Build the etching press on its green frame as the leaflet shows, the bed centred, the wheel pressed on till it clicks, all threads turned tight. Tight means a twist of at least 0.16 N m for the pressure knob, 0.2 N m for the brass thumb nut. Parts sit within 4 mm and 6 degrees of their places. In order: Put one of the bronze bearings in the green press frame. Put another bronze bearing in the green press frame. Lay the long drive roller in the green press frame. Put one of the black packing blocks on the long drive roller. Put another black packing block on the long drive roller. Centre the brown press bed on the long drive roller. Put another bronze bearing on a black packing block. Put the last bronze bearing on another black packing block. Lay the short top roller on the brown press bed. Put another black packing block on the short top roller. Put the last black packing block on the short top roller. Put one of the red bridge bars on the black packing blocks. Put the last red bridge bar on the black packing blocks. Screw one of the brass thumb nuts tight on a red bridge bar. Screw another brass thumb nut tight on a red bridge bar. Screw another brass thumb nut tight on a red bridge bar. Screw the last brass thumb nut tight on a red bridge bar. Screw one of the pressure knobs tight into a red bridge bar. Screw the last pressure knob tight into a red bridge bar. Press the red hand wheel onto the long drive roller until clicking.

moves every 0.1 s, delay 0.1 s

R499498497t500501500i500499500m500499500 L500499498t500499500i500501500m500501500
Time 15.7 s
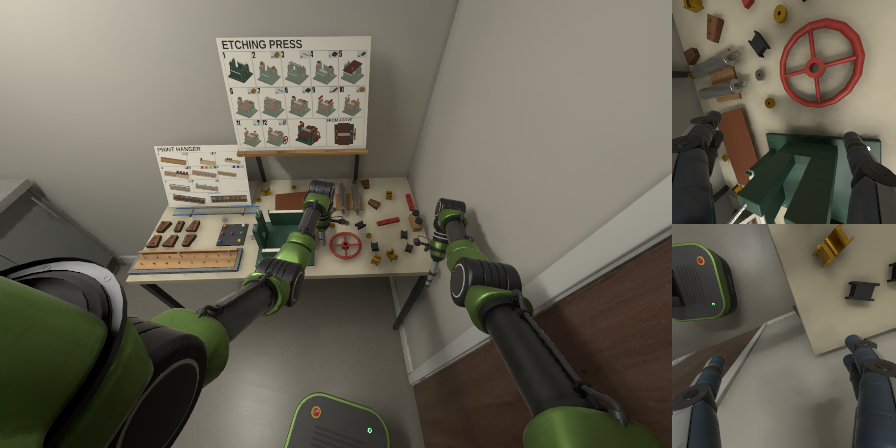C551 R587703366500600500526500597126t500425646i512574647m488574647e574617303 L493699410512588546477548415126t500575645i512426647m488426647e467636315

R497503495501504499500t500509500i500491500m500491500 L494497495502504501500t500491500i500509500m500509500
R494511493501511499500t500512500i500488500m500488500 L485493489504510504500t500488500i500512500m500512500
R488523487502521498500t500511499i500489499m500489499 L470487478507519508500t500489500i500511500m500511500
R483533483502532497500t500510499i500490499m500490499 L456481467510528512500t500497501i500502501m500502501
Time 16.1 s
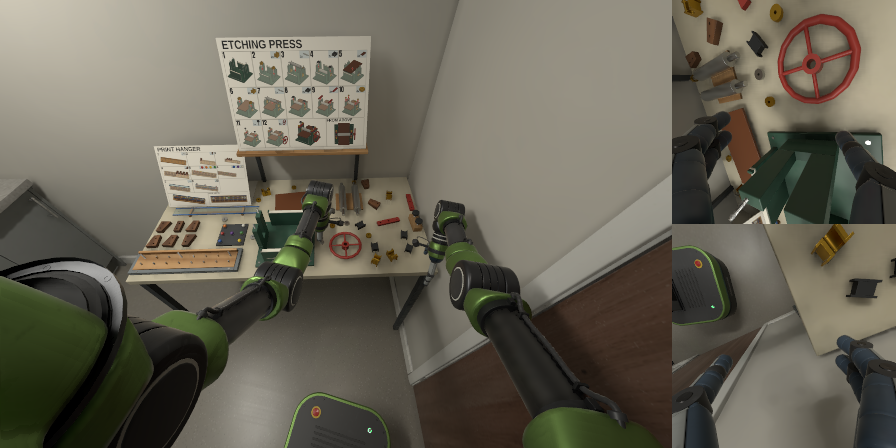C551 R586706365501600500532500595111t500435646i512563647m488563647e574618302 L490698408513587548471549418111t500565646i512436647m488436647e466638313

R479539475503540496500t500511500i500489500m500489500 L445478457510534514500t500484502i500512502m500512502
R476539468503544496500t500512500i500488500m500488500 L437477450509536516500t500497500i500502500m500502500
R475531458503544497500t500512500i500488500m500488500 L434478447505535516500t500484501i500513501m500513501
R475521449502543497500t500512500i500488500m500488500 L432479445502533516500t500504498i500498498m500498498
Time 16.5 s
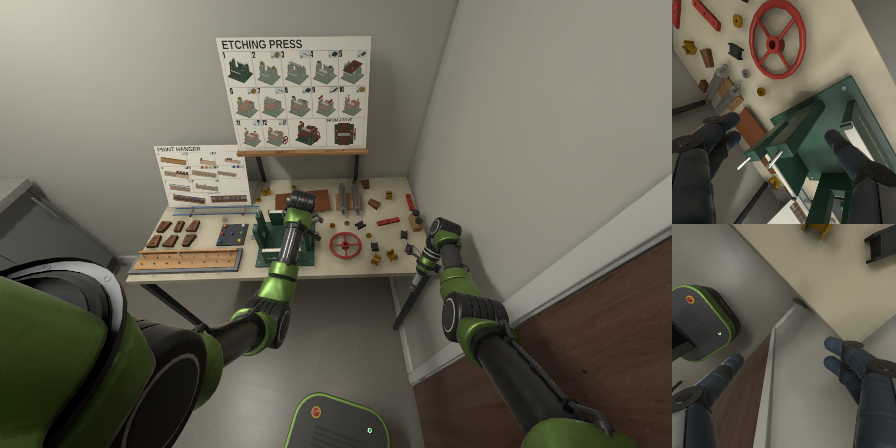C551 R580718358506600502569495572084t500449645i512550647m488550647e572632291 L473691396519584551437550441095t500555647i512444648m488444648e459651296

R475508437501541498500t500512500i500488500m500488500 L432481445498530514500t500492500i500505500m500505500
R476496427500538499500t500512500i500488500m500488500 L432482445496528513500t500508498i500495498m500495498
R477487420499535500500t500504500i500498500m500498500 L432482445494528512500i500496499m500496499
R478480418498533500500t500510498i500492499m500492499 L432483445493528511500
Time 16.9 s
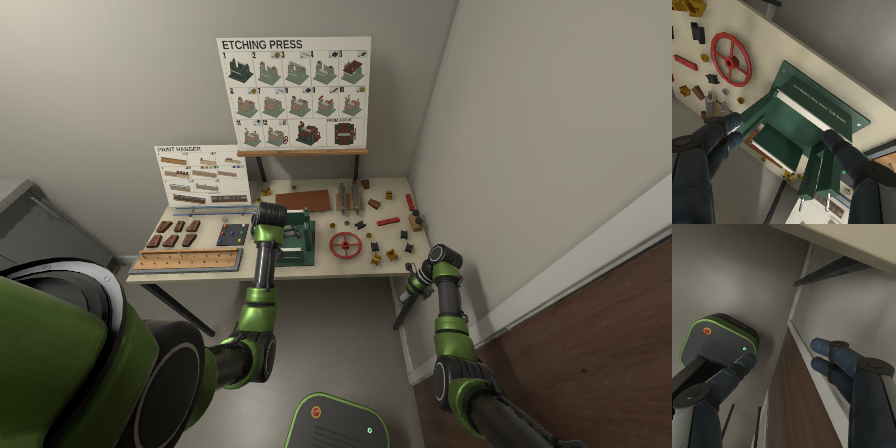C551 R572721338509600499594492534055t500463646i512536647m488536647e566652265 L451685378522588543414538466092t500554646i512445647m488445647e452657280

R479477418497531500500t500504500i500496500m500496500 L431484445493528511500
R480476418496529499500t500504500i500495500m500495500 L431485445493528510500
R480477420497529499500t500509499i500493499m500493499 L431485446494529509500
R480479423498529498500t500522493i500484496m500484496 L431486446494530507500
